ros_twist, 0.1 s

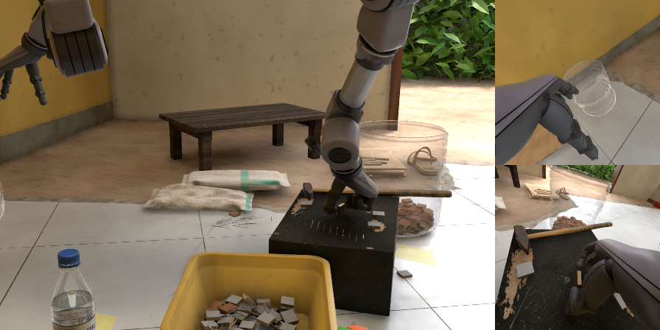R 36 -377 139, 29 16 -94, 35 -93 -5, 23, tips 15 20 109, 23 73 110, 5 44 74, -11 40 66, -27 38 59. L 435 303 364, 9 2 -100, -49 -87 -7, 96, tips 15 12 123, 26 -105 124, 5 -106 125, -16 -106 122, -40 -102 103. Base. Camera -1042 150 559, 93 -27 -26, -28 -96 0

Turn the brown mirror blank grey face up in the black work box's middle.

right_twist: {linear: {x: 0.008, y: 0.002, z: 0.003}, angular: {x: 0.05, y: -0.14, z: 0.02}}
right_gripper: {position: 0.023}
right_thumb: {thumb_x: 0.000, thumb_y: 0.000, thumb_z: 0.000}
right_index: {index_x: 0.000, index_y: 0.000, index_z: 0.000}
right_middle: {middle_x: 0.000, middle_y: 0.000, middle_z: 0.000}
right_ring: {ring_x: 0.000, ring_y: 0.000, ring_z: 0.000}
right_little: {little_x: 0.000, little_y: 0.000, little_z: 0.000}
left_twist: {linear: {x: 0.000, y: 0.000, z: 0.000}, angular: {x: 0.00, y: 0.00, z: 0.00}}
left_gripper: {position: 0.096}
left_thumb: {thumb_x: 0.000, thumb_y: 0.000, thumb_z: 0.000}
left_index: {index_x: 0.000, index_y: 0.000, index_z: 0.000}
left_middle: {middle_x: 0.000, middle_y: 0.000, middle_z: 0.000}
left_ring: {ring_x: 0.000, ring_y: 0.000, ring_z: 0.000}
left_little: {little_x: 0.000, little_y: 0.000, little_z: 0.000}
cmd_vel: {linear: {x: 0.000, y: 0.000}, angular: {z: 0.00}}
